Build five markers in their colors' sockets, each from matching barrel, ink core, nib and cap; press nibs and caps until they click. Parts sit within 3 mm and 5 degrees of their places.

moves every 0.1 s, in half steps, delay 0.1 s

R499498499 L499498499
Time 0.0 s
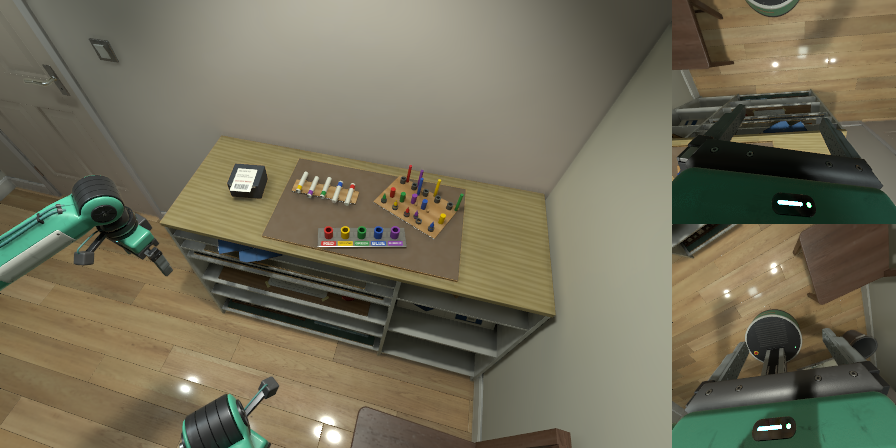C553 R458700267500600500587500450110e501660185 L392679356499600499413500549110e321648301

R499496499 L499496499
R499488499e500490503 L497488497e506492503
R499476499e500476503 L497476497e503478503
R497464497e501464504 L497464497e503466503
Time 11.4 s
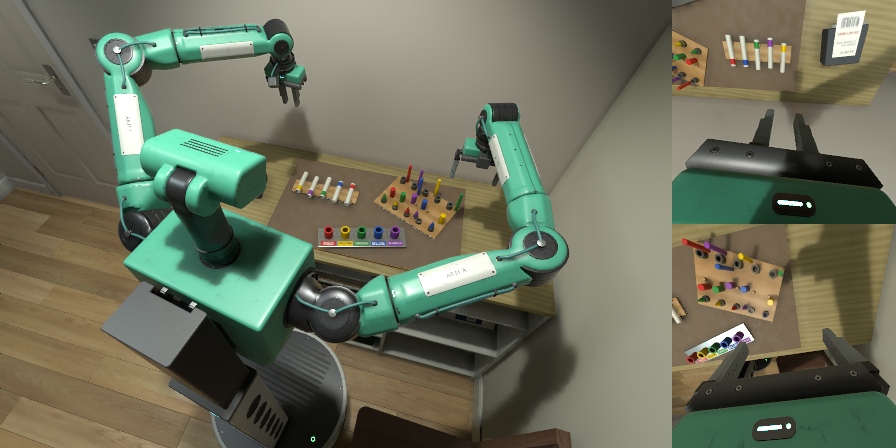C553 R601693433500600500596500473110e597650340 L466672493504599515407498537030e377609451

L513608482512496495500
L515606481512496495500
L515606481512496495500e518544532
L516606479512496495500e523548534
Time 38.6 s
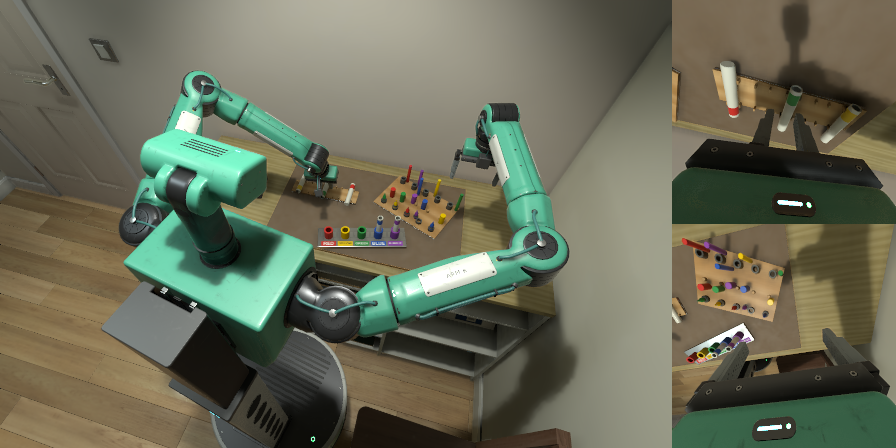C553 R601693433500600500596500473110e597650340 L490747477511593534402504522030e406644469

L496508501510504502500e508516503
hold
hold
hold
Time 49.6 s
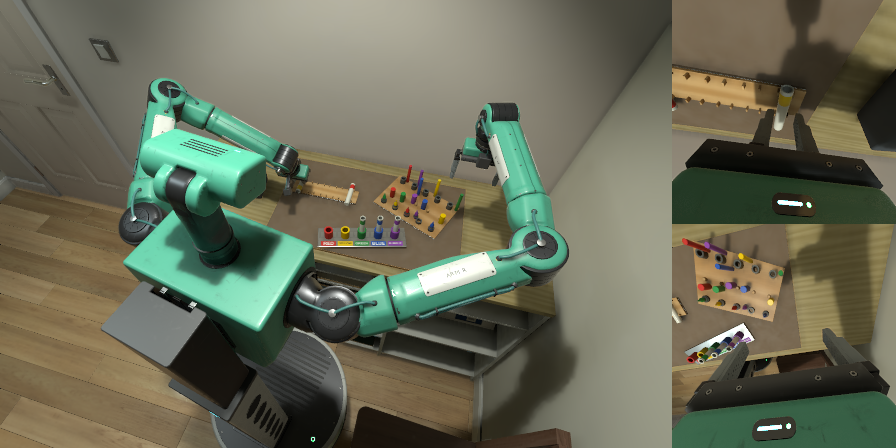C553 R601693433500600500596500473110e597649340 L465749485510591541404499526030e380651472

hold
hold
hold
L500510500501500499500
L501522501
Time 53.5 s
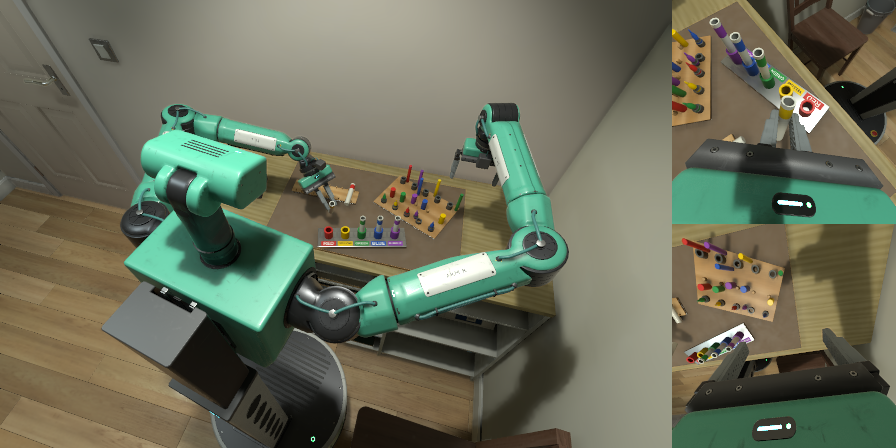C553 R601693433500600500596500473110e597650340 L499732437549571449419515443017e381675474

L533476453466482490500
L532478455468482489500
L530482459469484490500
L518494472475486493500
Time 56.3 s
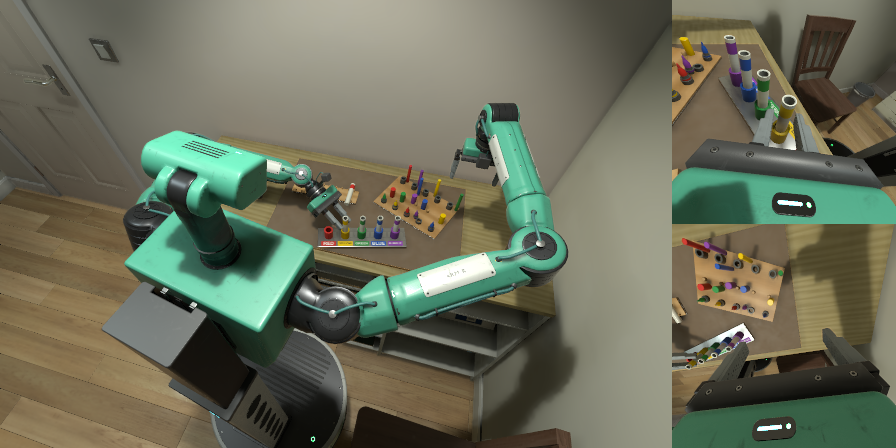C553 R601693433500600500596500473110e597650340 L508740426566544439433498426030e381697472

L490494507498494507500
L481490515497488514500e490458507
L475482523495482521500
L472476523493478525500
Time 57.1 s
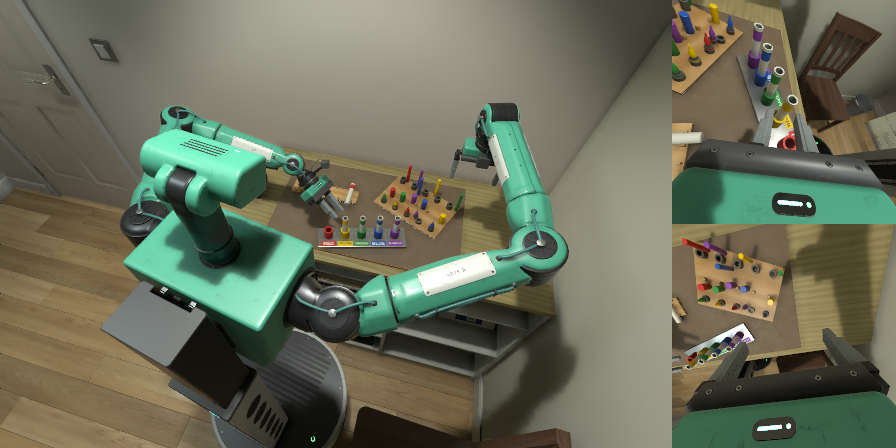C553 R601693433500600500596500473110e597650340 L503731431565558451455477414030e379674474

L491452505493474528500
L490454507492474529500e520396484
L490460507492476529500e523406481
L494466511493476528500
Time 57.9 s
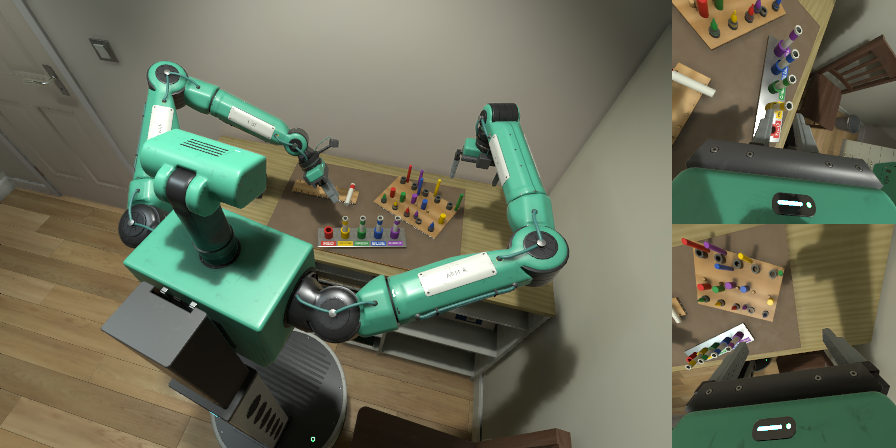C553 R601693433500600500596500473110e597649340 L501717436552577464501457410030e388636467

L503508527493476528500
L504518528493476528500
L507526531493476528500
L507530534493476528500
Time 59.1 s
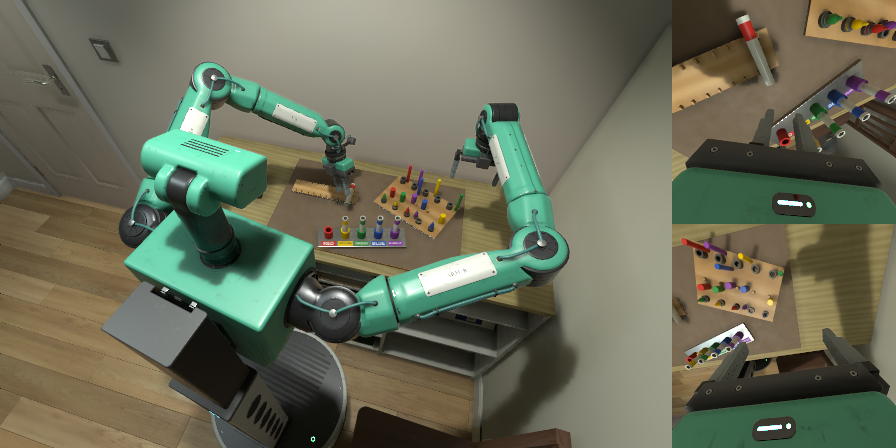C553 R601693433500600500596500473110e597649340 L507734457515594469570467436030e417634462

L509530533493474528500e545562508
L509530533493474528500e545566505
L509530533493476528500e545570502
L509530533495476527500e545572499
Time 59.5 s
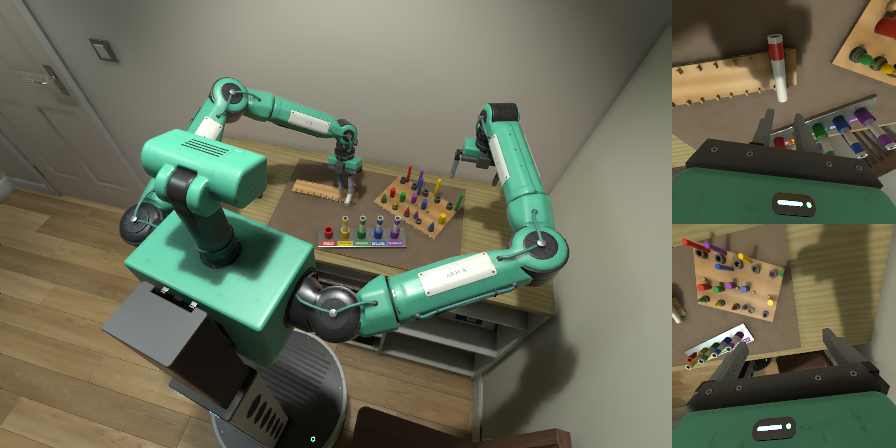C553 R601693433500600500596500473110e597650340 L509741464502594465586481453030e425646464

L509530533495476527500e547576495
L509528530493476525500e550576489
L505524523495480521500e543564488
L502516514497486514500e537546487
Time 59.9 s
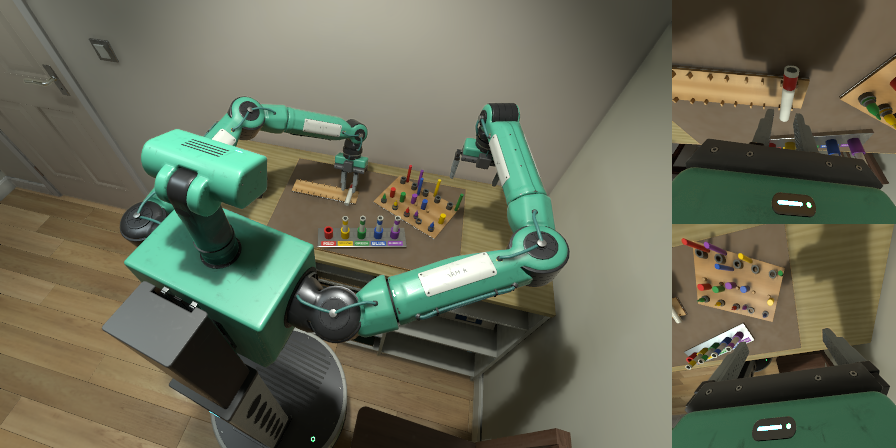C553 R601693433500600500596500473110e597650340 L512747471490591459595496469030e434660463

L500504506498494507500
L499500501
hold
hold
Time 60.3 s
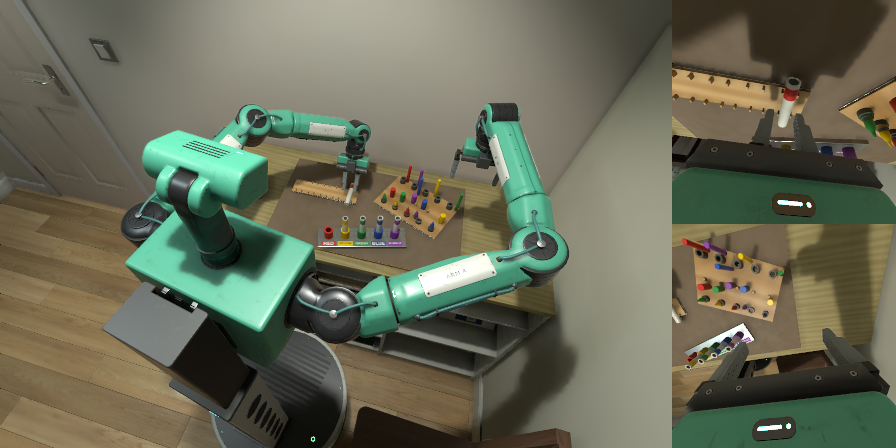C553 R601693433500600500596500473110e597650340 L512749473488590458596501473030e438665461

L499510499
L500522500501498499500
L500526500
L499522501
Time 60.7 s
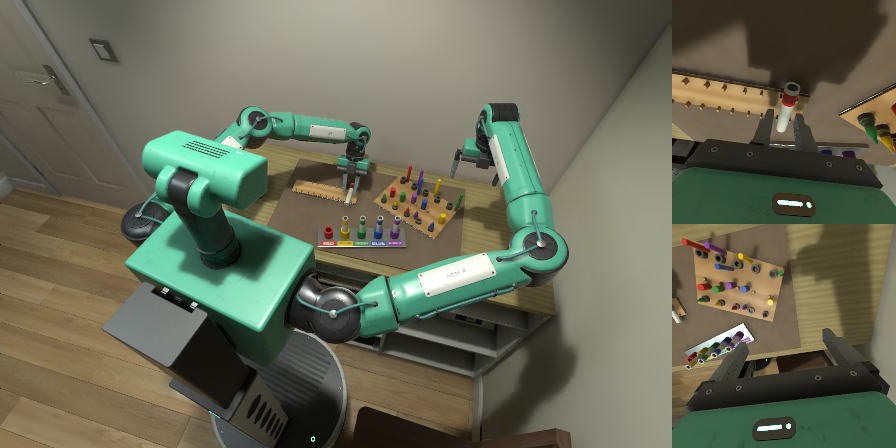C553 R601693433500600500596500473110e597650340 L512752473488590458596500474030e439667461

L497512500
hold
L497498497
L497498497500500500483
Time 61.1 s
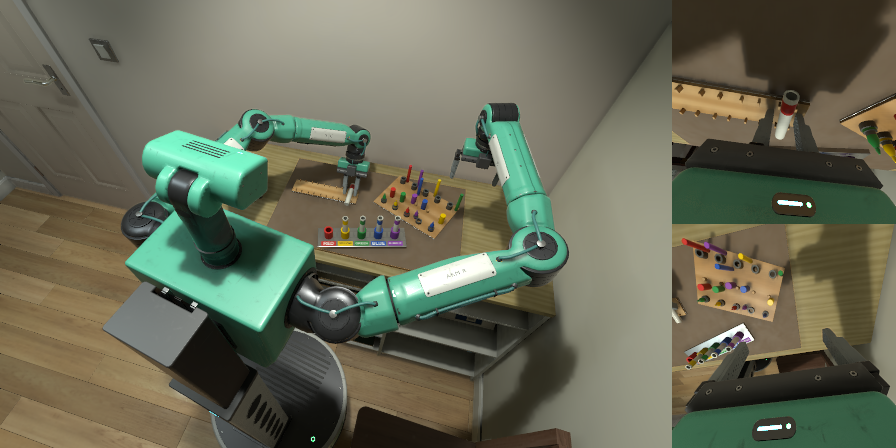C553 R601693433500600500596500473110e597650340 L513755473488590458597500474030e439669461

hold
hold
hold
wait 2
L497488500503506492500
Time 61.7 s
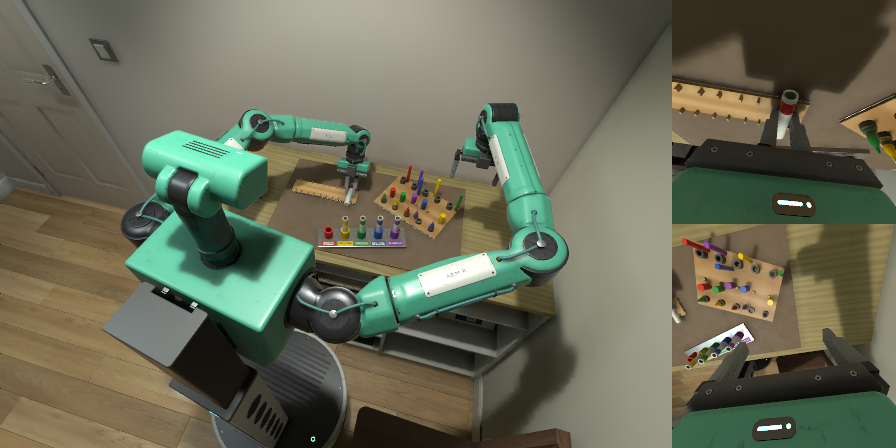C553 R601693433500600500596500473110e597650340 L513755473488590458597500474017e440669461

L497478500505514485500
L500468500509520478500
L499466496510522475500
L495468486510524472500
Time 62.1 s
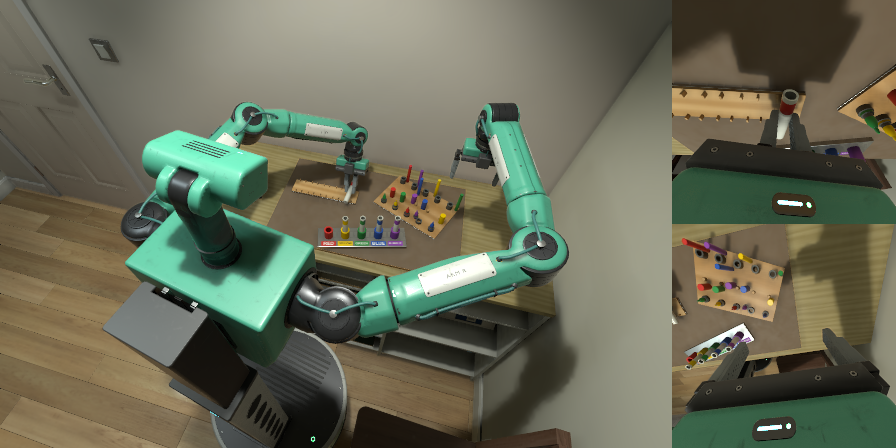C553 R601693433500600500596500473110e597650340 L513749473496593464592489461017e433662464

L488480475508524471500
L484484468510526469500
L483484467511526471500
L483484467510524472500
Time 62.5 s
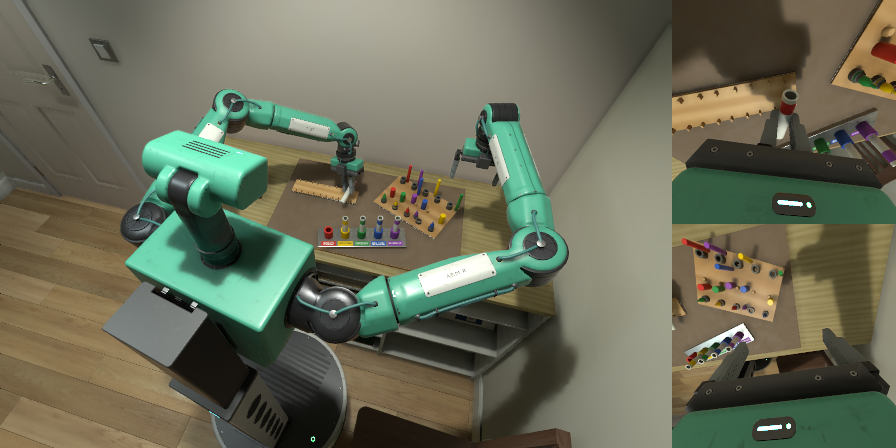C553 R601693433500600500596501473110e597650340 L511746468509595470581476446017e424657467

L486482467510524472500
L486484467510524472500
L486484467510524472500
L483484467508524471500e450496511
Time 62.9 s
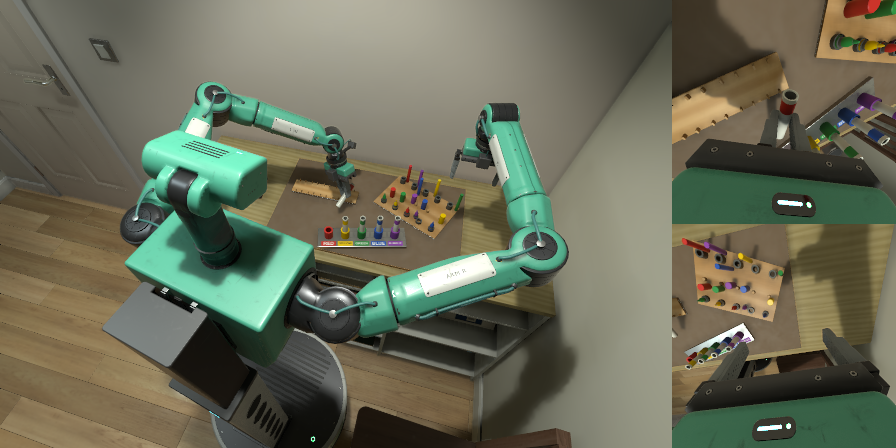C553 R601693433500600500596501473110e597650340 L508743461525594475561465430017e409652470

L483482467508526471500
L484482465510524472500
L484484465510524472500
L486482464511524471500
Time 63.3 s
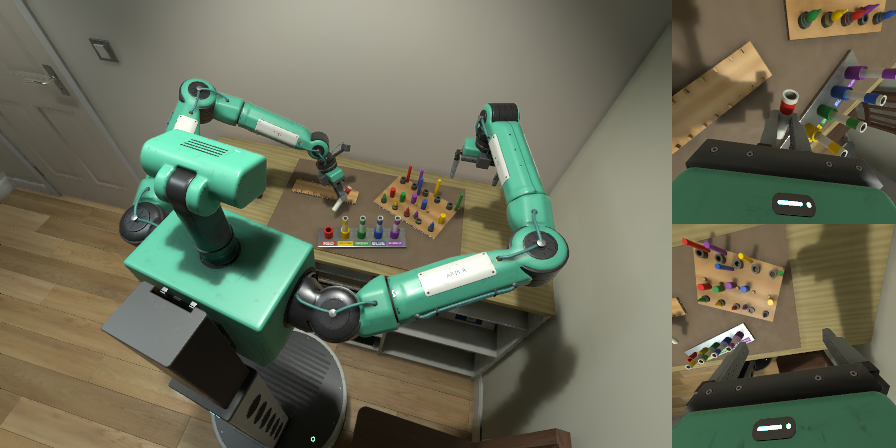C553 R601693433500600500596500473110e597650340 L506740454537589475543460419017e402651471

L484482465511526471500
L484482465510526472500
L483482464510524472500
L483482464508524471500
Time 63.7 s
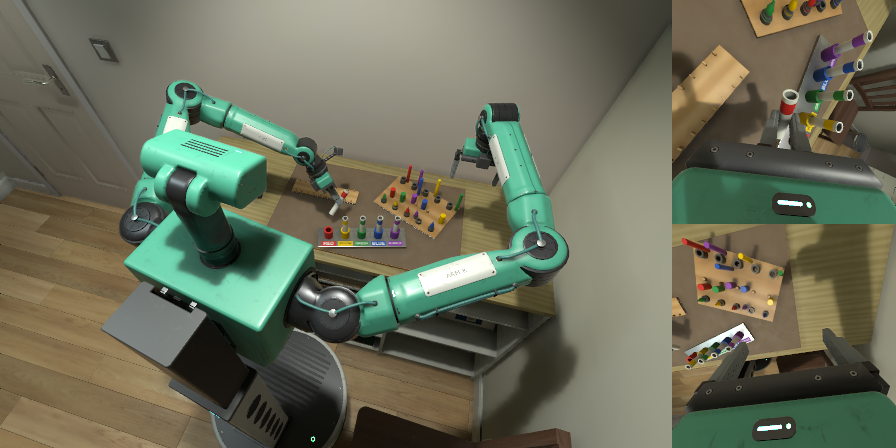C553 R601693433500600500596501473110e597650340 L503737447551582474518460410017e391653472

L483482464508524471500
L483482464510524472500
L483480464510524472500
L483480464510526472500
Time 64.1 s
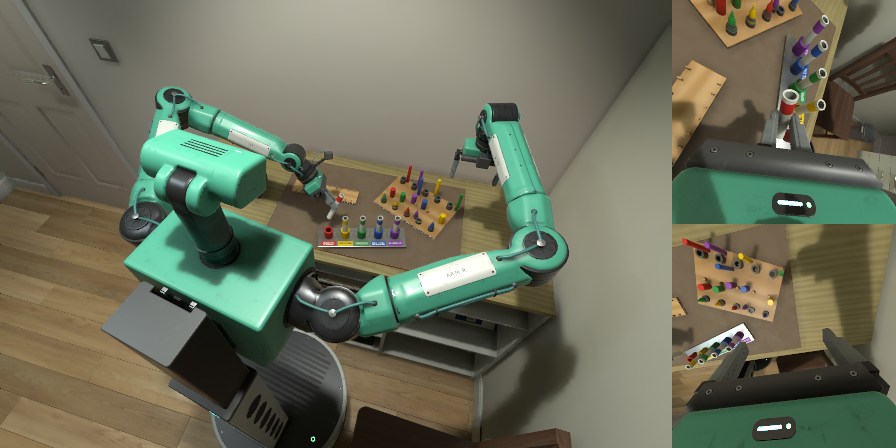C553 R601693433500600500596500473110e597650340 L500733440562572469494465406017e382658473

L483482464511526471500
L482482462510524469500
L480482461508524471500
L482482462510524472500
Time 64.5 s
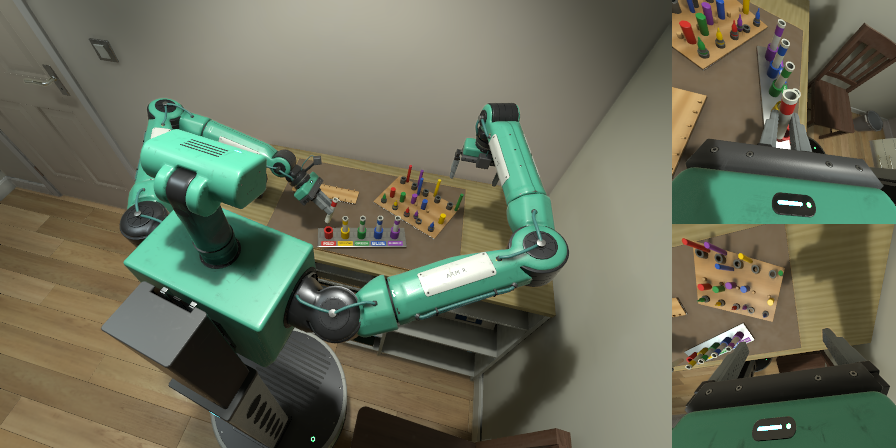C553 R601693433500600500596501473110e597650340 L497729433570561463471476407017e372667473

L483486464510524472500
L488500473510524472500
L494514484510524472500
L496520493508520476500
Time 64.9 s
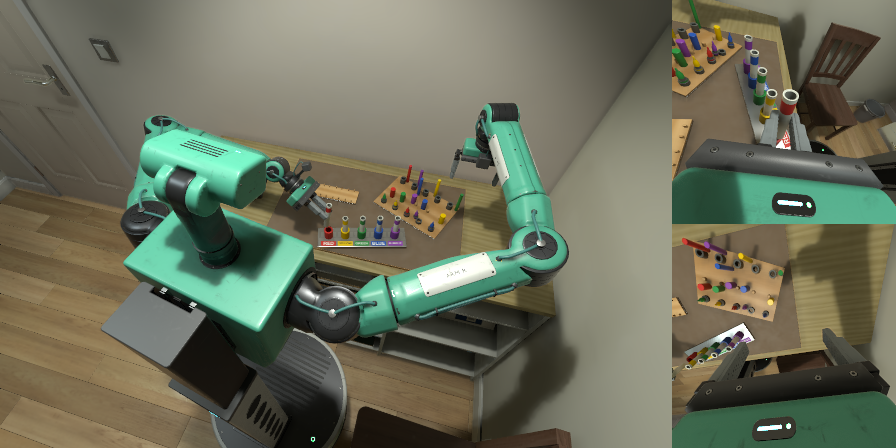C553 R601693433500600500596500473110e597650340 L494728426574550454452491413017e365681471

L497516494505514482500
L499508496
hold
L499498499
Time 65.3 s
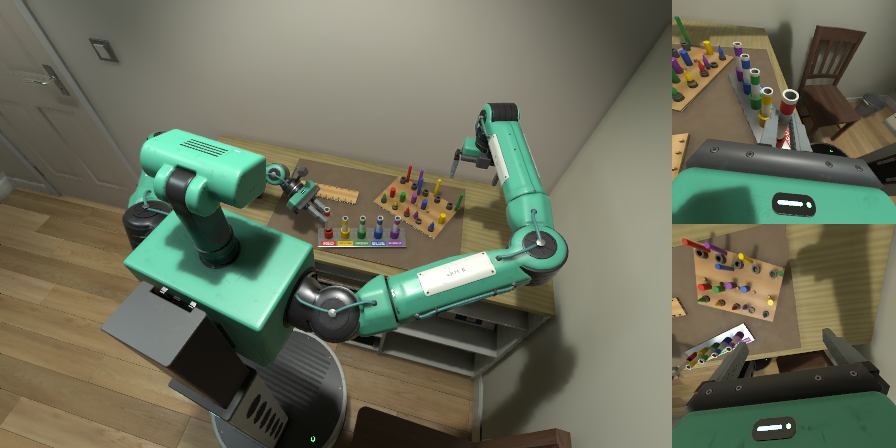C553 R601693433500600500596500473110e597650340 L494731426574543449444499417017e362694469

hold
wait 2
L499504499
L500508497
L500514497
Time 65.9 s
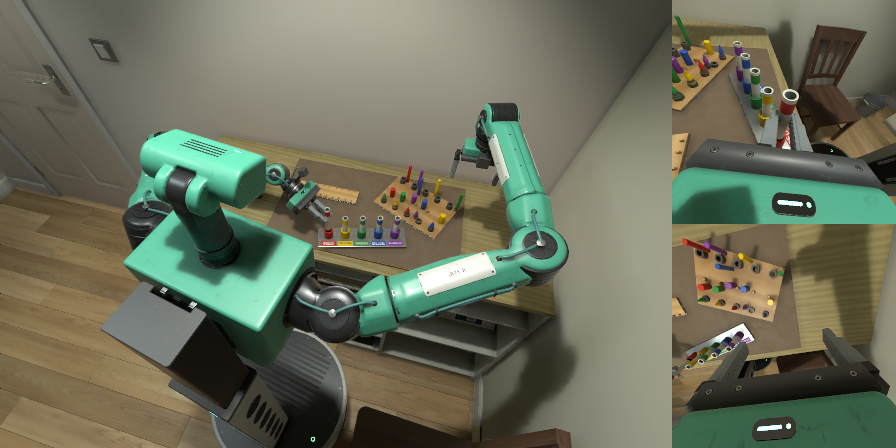C553 R601693433500600500596500473110e597650340 L494732426574543449444499417017e362694469

L499518499
L499530499
L499540499
L499540499501500501500
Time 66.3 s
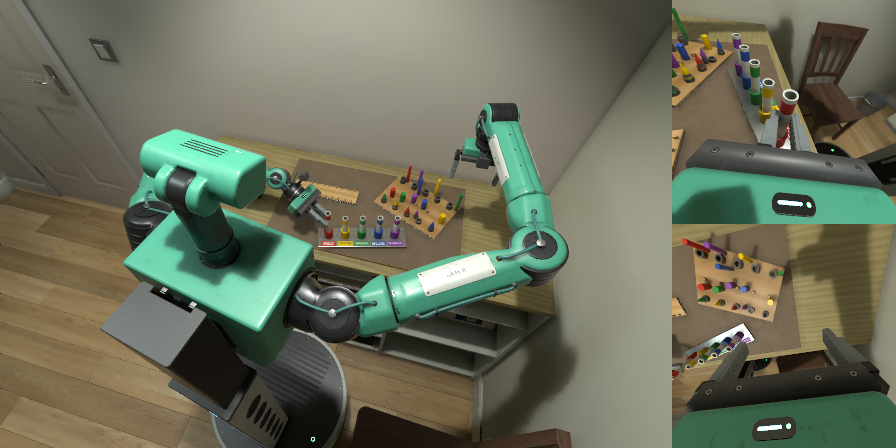C553 R601693433500600500596500473110e597650340 L494737426574543449444499417017e363697468

L497530500
L497514500
hold
hold
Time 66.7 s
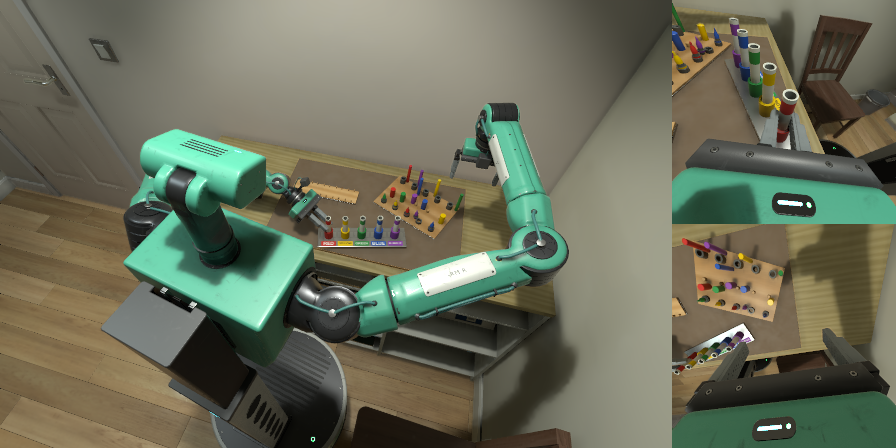C553 R601693433500600500596500473110e597650340 L494742426574544449444499417017e363700467

L499500499500500500513
hold
hold
hold
hold
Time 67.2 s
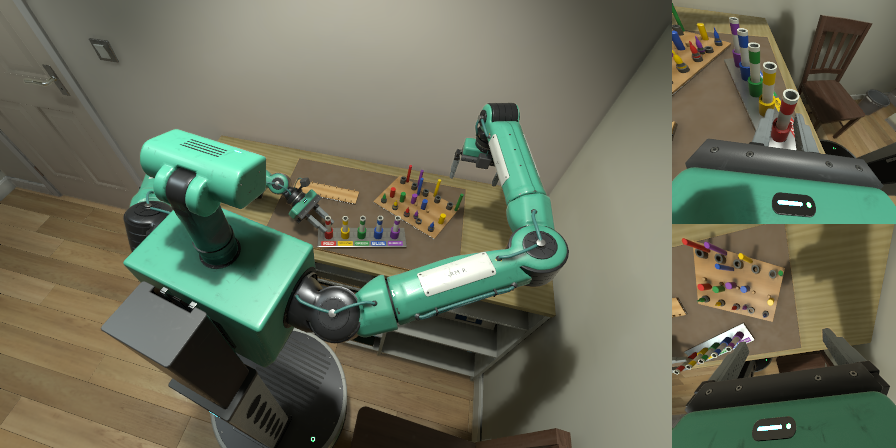C553 R601693433500600500596500473110e597650340 L494743426574544449444499417030e363701467

hold
hold
hold
hold
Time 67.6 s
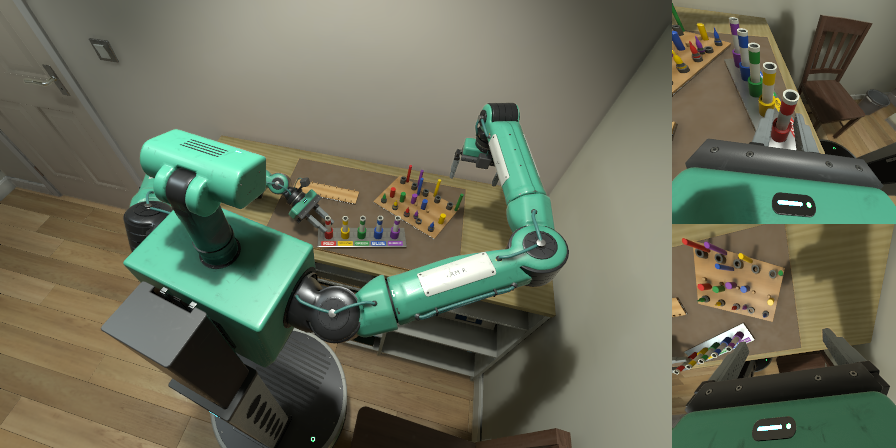C553 R601693433500600500596500473110e597650340 L494743426574544449444499417030e363701467

hold
hold
hold
R488510516500500500460 L477486513e476494495
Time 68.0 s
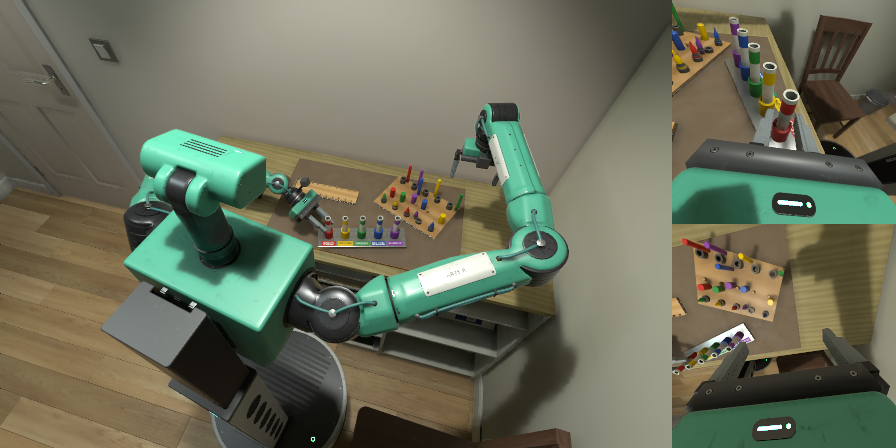C553 R601693433500600500596500473110e597650340 L494743426574544449444499417030e363700467

R476524539500502500460 L453472529e451486488
R462536559499504499460 L433458545e430480480
R455544572500506497460 L421452553e423482473
R453548576501506499460 L415454559e418482467
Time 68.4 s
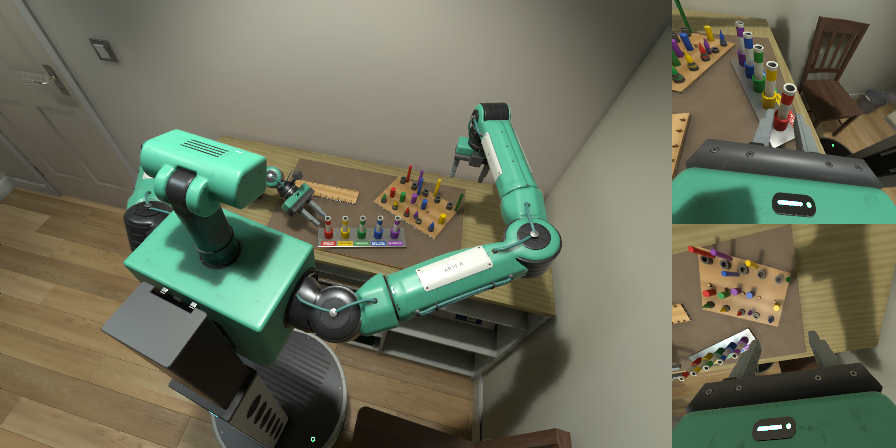C553 R597697440500600500596500472070e595650347 L487738431574544449444499417030e354698465

R454550575500506500477 L417464560e426480467
R454548575500506500500 L434474550
R456550576501504499500 L453482535
R456548576503504500500 L477490516
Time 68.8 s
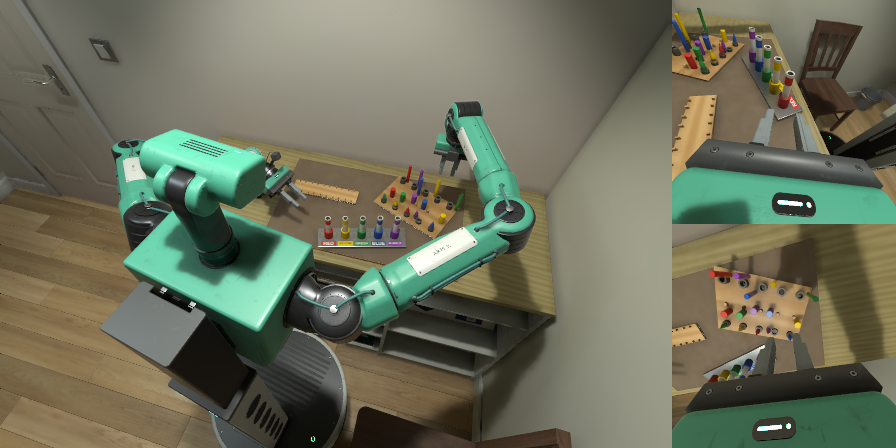C553 R588708457500600499594500467026e590653363 L470730444574544450444499417030e338693458

R456550576503506500500
R456550576501506499500 L500498497
R457548575501506499500
R457548575501506499500
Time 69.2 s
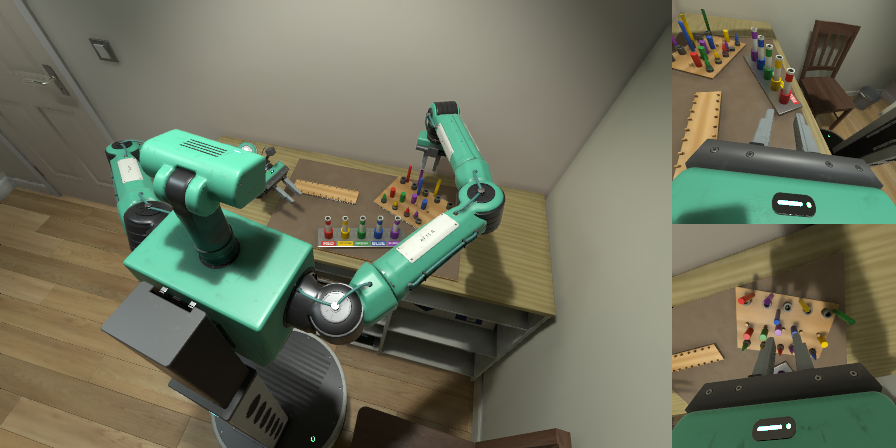C553 R578720476500600500593500463026e578661384 L467729446574544449444499417030e335692457

R459546570501506499500
R467536555
R477524537503502500500
R489510515
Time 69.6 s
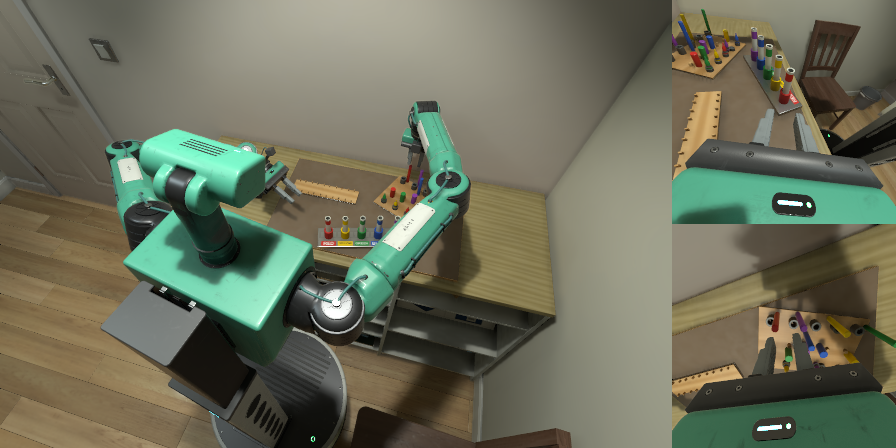C553 R570729489501600500592499460026e567667396 L467729446574544449444499417030e335692457

hold
hold
hold
hold
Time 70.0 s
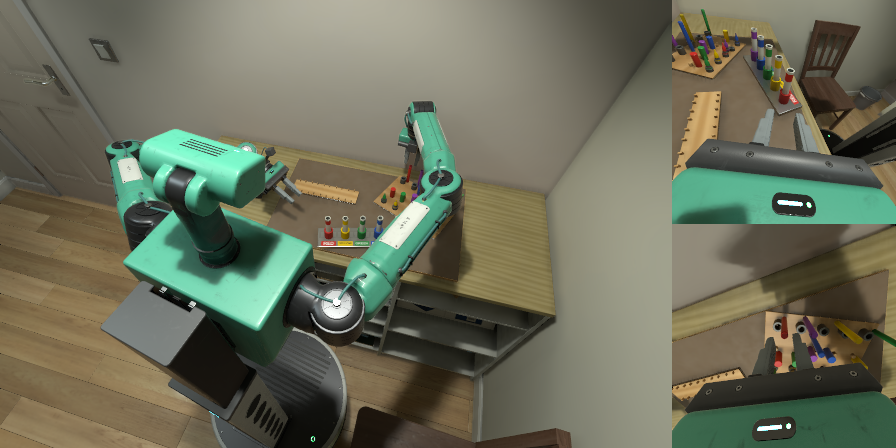C553 R569730491500600501592500460026e566667397 L467729446574544449444499417030e335692457

hold
R502498496
R504498496 L503498497
hold
hold
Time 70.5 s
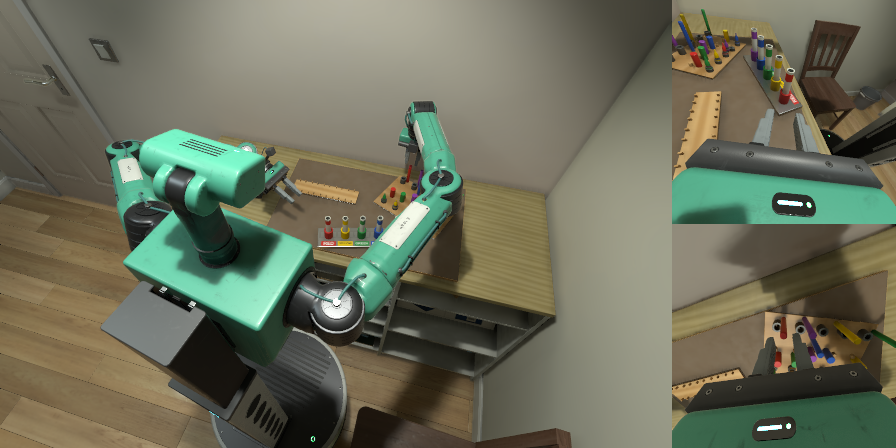C553 R569730491500600501592500460026e566667397 L467729446574544449444499417030e336692457

hold
R499510496500502500500
R500522497
R500528497
R500524497
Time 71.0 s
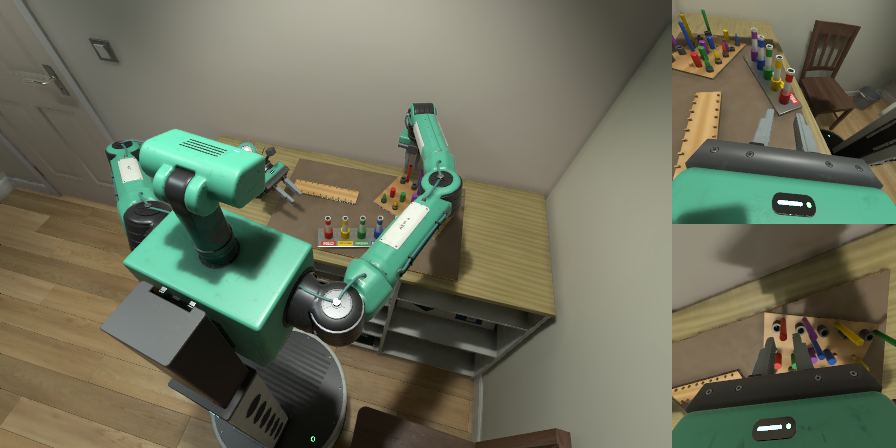C553 R569733491500600501591500459026e566668397 L467729446574544449444499417030e336692457

R500514497
hold
hold
R499496496500500500483
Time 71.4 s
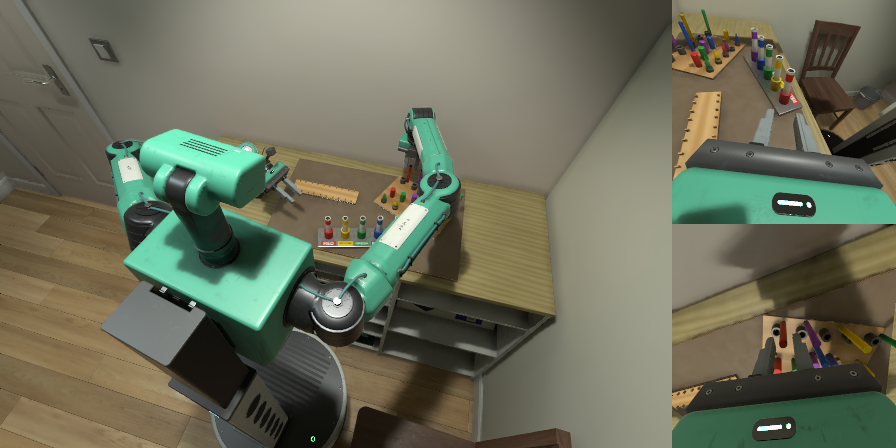C553 R569736491500600501591500459026e566670397 L467729446574544449444499417030e336692457

hold
hold
hold
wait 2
R500472497
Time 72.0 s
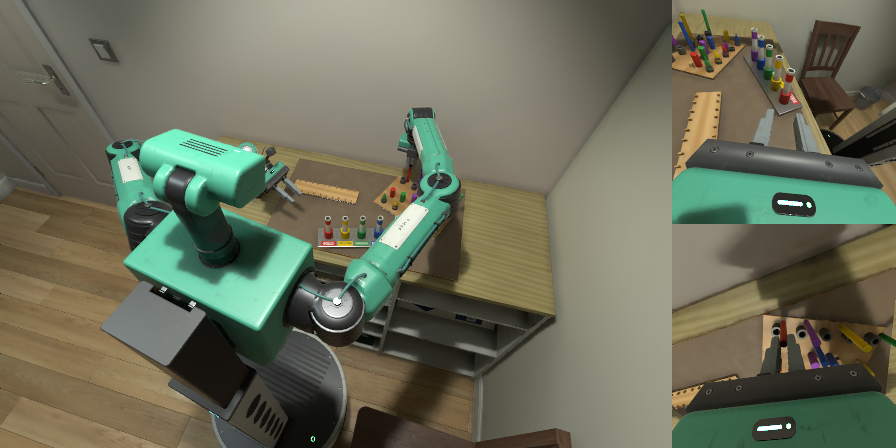C553 R569736491500600501591500459011e566670397 L467729446574544449444499417030e336692457

R497448494
R477440478
R454452456e531462469
R436462439e539464459
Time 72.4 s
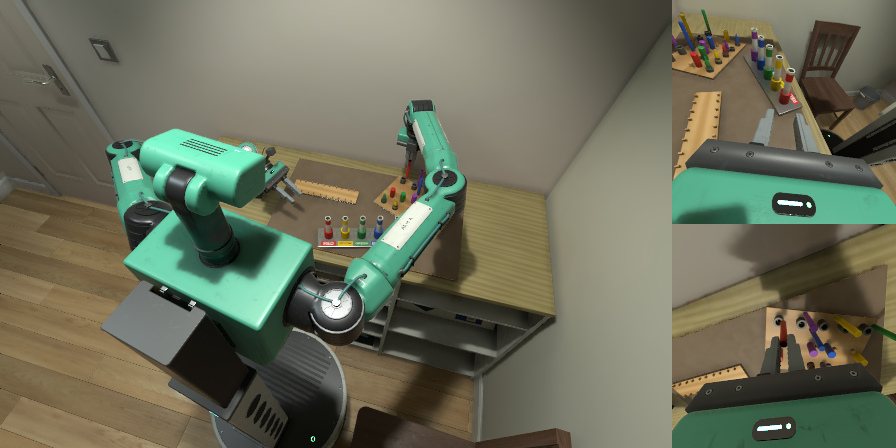C553 R566727488501600501591500459011e568666395 L467729446574544449444499417030e336692457

R425470430e536468459
R418476429e530474462
R418474429e523472468
R419474430
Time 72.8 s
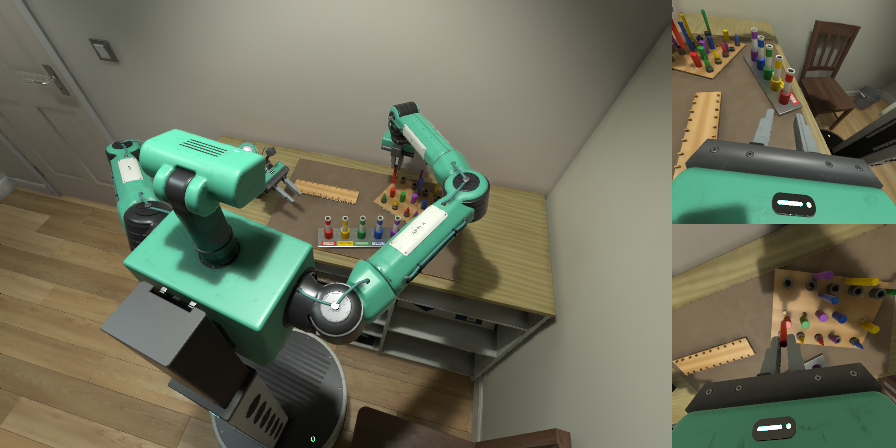C553 R550721475501600501591500459011e576658385 L467729446574544449444499417030e336692457

R418474429 L500500497
R417474427
R418474429
R419474430
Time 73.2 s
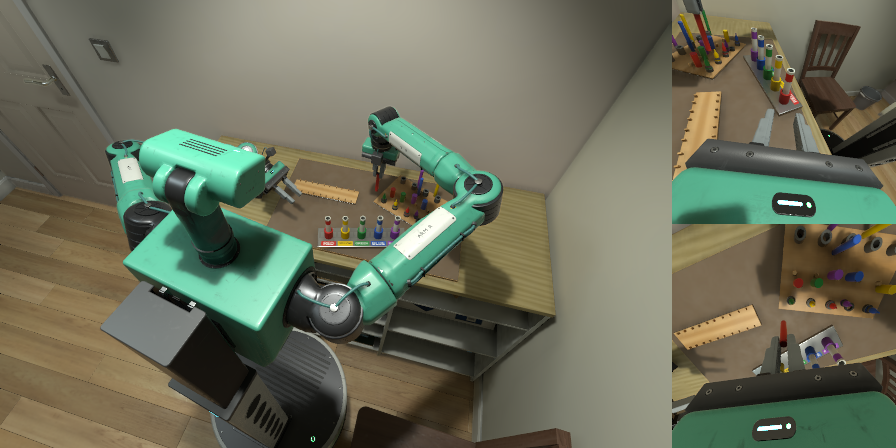C553 R531715458501600501591500459011e580651378 L467729446574544449444499417030e336692457

R419476430e497476494
R418474429e493474498
R418474429e490474501
R419474430e488478505
